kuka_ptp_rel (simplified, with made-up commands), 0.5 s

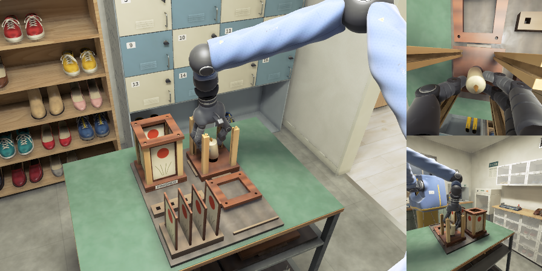R joints 120 24 -131 93 -69 24 73, 836 -212 111, -2 -12 -99, 18 98 -12, 30, tips 0 -26 176, 15 27 178, -15 26 178. Torso joints 643. Base. Camera 67 369 880, 65 -46 -61, -56 -83 2

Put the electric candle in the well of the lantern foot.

PTP_REL {A1 -0.45, A2 0.66, A3 0.21, A4 0.36, A5 0.70, A6 -0.64, A7 0.17}
GRIP(15.8)
